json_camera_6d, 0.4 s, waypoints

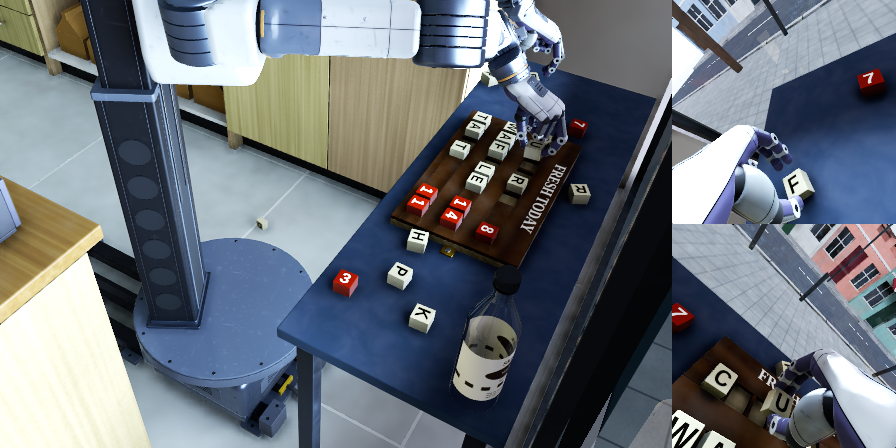R 373 -147 1264, 1 81 59, 86 30 -41, 26, tips 16 27 124, 23 68 125, 6 67 125, -10 43 56, -22 42 51. L 443 -347 1510, -3 72 69, -100 -6 3, 39, tips 15 -20 124, 24 -74 125, 6 -73 125, -10 -40 66, -21 -39 60. Base. Camera 1588, 3 -72 -69
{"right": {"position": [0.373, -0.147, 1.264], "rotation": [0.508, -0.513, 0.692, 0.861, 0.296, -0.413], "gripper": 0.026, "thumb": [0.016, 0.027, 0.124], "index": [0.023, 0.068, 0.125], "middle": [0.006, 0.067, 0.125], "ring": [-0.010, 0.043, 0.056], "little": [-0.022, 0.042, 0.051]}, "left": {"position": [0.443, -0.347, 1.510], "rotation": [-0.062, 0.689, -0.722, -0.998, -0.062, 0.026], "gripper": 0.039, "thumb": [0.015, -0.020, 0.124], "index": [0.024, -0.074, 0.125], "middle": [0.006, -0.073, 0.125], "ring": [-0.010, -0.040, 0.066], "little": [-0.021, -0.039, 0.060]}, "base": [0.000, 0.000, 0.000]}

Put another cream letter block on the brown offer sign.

{"right": {"position": [0.372, -0.139, 1.272], "rotation": [0.492, -0.519, 0.699, 0.870, 0.285, -0.401], "gripper": 0.011, "thumb": [0.017, 0.042, 0.120], "index": [0.023, 0.061, 0.123], "middle": [0.006, 0.059, 0.122], "ring": [-0.010, 0.043, 0.056], "little": [-0.021, 0.041, 0.051]}, "left": {"position": [0.442, -0.343, 1.513], "rotation": [-0.053, 0.690, -0.722, -0.998, -0.056, 0.020], "gripper": 0.039, "thumb": [0.015, -0.020, 0.124], "index": [0.024, -0.074, 0.125], "middle": [0.006, -0.074, 0.125], "ring": [-0.010, -0.040, 0.066], "little": [-0.021, -0.039, 0.060]}, "base": [0.000, 0.000, 0.000]}
